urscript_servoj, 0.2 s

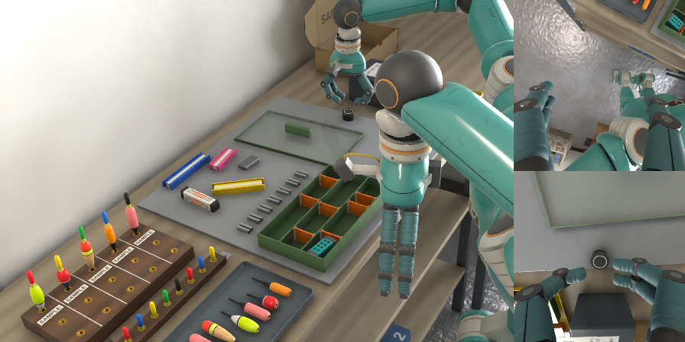R joints 129 107 -94 107 103 -87 46, 466 -434 835, 0 -1 -100, 94 -34 1, 34, tips 0 -26 130, 12 25 131, -12 25 131. L joints 84 138 -9 119 -34 108 -53, 267 337 1058, 0 0 -100, 0 -100 0, 126, tips 0 75 145, 12 -74 147, -12 -74 147. Torso joints 293. Base. Camera 220 986 1626, 28 -78 -56, -96 -28 -9
servoj([2.2503, 1.8711, -1.6326, 1.8623, 1.8049, -1.5167, 0.7974]) # right
rq_move(187) # right
set_thumb([0.000, -0.026, 0.130]) # right
set_index([0.012, 0.025, 0.131]) # right
set_middle([-0.012, 0.025, 0.131]) # right
servoj([1.4649, 2.4054, -0.1596, 2.0824, -0.5886, 1.8916, -0.9177]) # left
rq_move(0) # left
set_thumb([0.000, 0.075, 0.145]) # left
set_index([0.012, -0.074, 0.147]) # left
set_middle([-0.012, -0.074, 0.147]) # left
set_torso([0.293])
set_base([0.000, 0.000, 0.0000])

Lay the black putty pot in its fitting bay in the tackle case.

servoj([2.2259, 1.8681, -1.6429, 1.8692, 1.7944, -1.4814, 0.7995]) # right
rq_move(186) # right
set_thumb([0.000, -0.025, 0.130]) # right
servoj([1.4637, 2.4054, -0.1589, 2.0822, -0.5886, 1.8913, -0.9176]) # left
set_base([0.000, 0.000, 0.0002])
